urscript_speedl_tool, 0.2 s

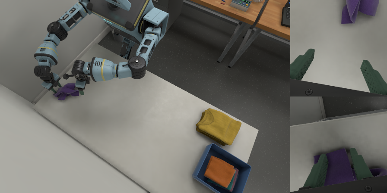R -627 1071 545, -4 100 -6, 46 7 88, 42. L -389 954 500, -20 98 -1, 7 3 100, 89. Base. Camera 1898, 1 91 41, 100 -1 0

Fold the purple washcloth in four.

speedl(in_tool([0.013, 0.002, 0.020, 0.00, 0.00, 0.00]), a=5) # right
rq_move(157) # right
speedl(in_tool([0.000, 0.000, 0.000, 0.00, 0.00, 0.00]), a=5) # left
rq_move(50) # left
set_base([0.000, 0.000, 0.00])
